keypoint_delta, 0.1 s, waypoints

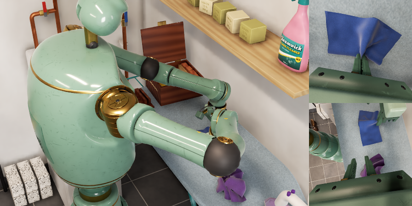R 183 1007 1140, -10 90 43, 89 -12 44, 26. L 225 1112 1347, 0 100 -2, -37 2 93, 2. Base. Camera 2016, -1 58 82, 100 1 0

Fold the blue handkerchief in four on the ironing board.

R498499501503502499503502498 L503489499502501496498501505
